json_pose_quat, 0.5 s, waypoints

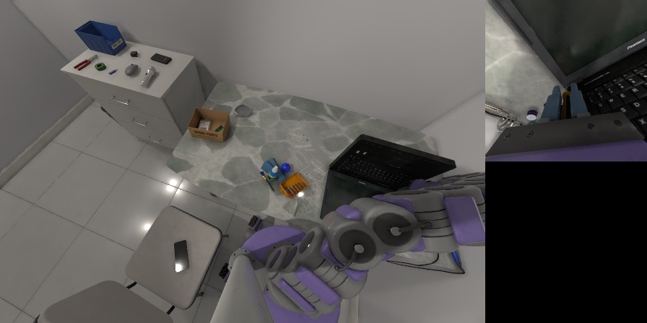R 600 -343 60, 22 3 -98, 16 98 7, 19. Base. Camera 25 173 797, 38 24 -89, 54 -84 0
{"arm": {"position": [0.600, -0.343, 0.060], "rotation": [0.109, 0.086, 0.990, 0.025], "gripper": 0.019}, "base": [0.000, 0.000, 0.000]}

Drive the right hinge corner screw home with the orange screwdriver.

{"arm": {"position": [0.603, -0.350, 0.057], "rotation": [0.111, -0.338, 0.935, -0.020], "gripper": 0.000}}
